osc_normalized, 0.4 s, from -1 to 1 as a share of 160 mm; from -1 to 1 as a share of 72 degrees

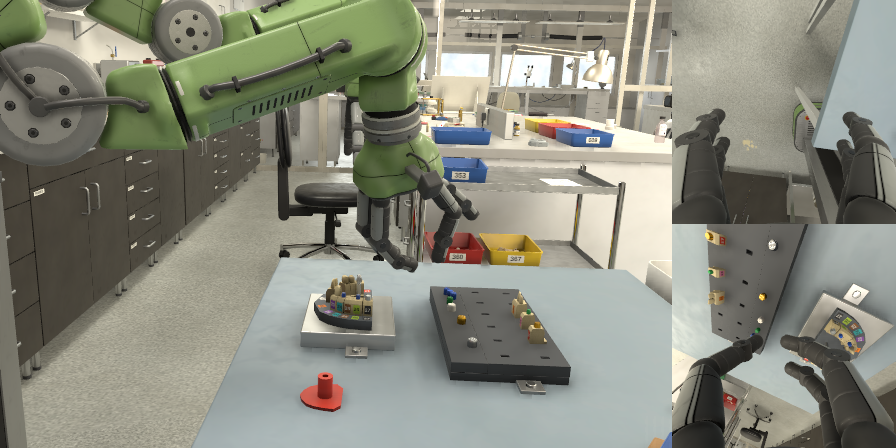R 456 -54 92, 19 26 -94, -94 -24 -26, 19, tips 18 -30 147, 18 4 144, -18 8 146, -18 -99 132. L 454 332 157, 0 0 -100, 0 -100 0, 126, tips 18 74 147, 18 -74 147, -18 -74 147, -18 74 147. Base. Camera 307 -755 298, 9 97 -24, 100 -9 2

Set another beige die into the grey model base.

[0.553, 0.027, -0.025, -0.004, 0.037, -0.215, 0.70, 0.000, 0.000, 0.000, 0.000, 0.000, 0.000, 0.000, 0.000, 0.000, 0.000, 0.000, 0.000, -0.002, 0.001, 0.001, 0.000, 0.000, 0.000, -1.00, 0.000, 0.000, 0.000, 0.000, 0.000, 0.000, 0.000, 0.000, 0.000, 0.000, 0.000, 0.000, 0.000, 0.000, 0.000]
